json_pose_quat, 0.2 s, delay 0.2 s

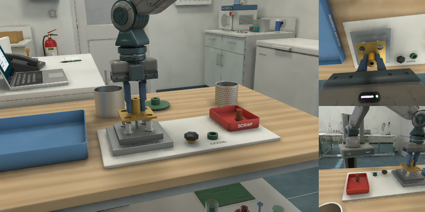R 657 183 103, -1 0 -100, -27 -96 0, 24. Base. Camera 24 495 333, 81 -49 -31, -53 -85 -3
{"arm": {"position": [0.657, 0.183, 0.103], "rotation": [0.000, -0.990, 0.138, 0.005], "gripper": 0.024}, "base": [0.000, 0.000, 0.000]}

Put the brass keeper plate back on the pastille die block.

{"arm": {"position": [0.656, 0.183, 0.094], "gripper": 0.014}}
